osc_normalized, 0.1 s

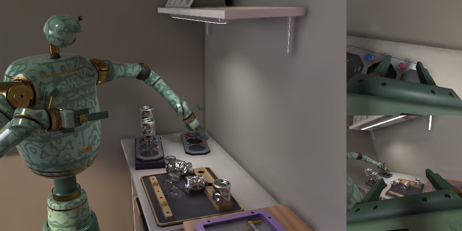R 393 -239 460, 39 92 -8, 92 -38 12, 110. L 407 676 68, 51 34 -79, 56 -83 0, 67. Base. Camera 1095 -1107 784, -42 86 -30, 90 43 -3

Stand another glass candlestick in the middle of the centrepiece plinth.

[0.000, 0.000, 0.000, 0.000, 0.000, 0.000, -1.00, 0.010, -0.063, 0.026, -0.002, 0.002, -0.028, -0.22, 0.000, 0.000, 0.000]
